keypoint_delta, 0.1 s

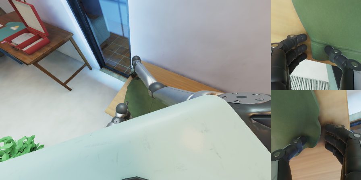R 9 776 562, 1 100 0, -72 1 70, 35, tips 0 -27 145, 23 26 146, 0 26 146, -23 26 146. L -80 775 153, 0 100 0, 96 0 -28, 35, tips 0 27 145, 23 -26 146, 0 -26 147, -23 -26 146. Base. Head -18 62. Camera 795, 0 88 47, 100 0 0

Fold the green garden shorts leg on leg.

R500503500496499503503499497t500500500i500501500m500501500r500500500 L500501500504500498495500501t500500500i500500500m500500500r500499500 B500500500
